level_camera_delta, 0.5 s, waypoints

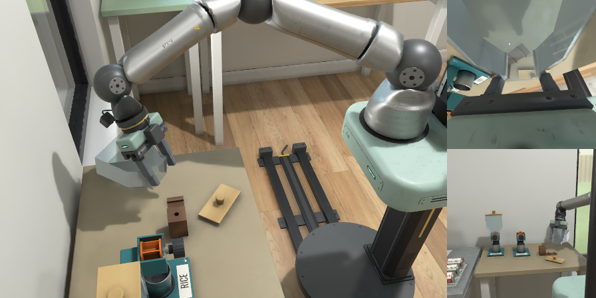R -147 653 656, 37 91 -20, 41 3 91, 63. Camera 752, -1 67 74, 100 1 0

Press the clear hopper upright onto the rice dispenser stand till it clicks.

R507415422508482556482
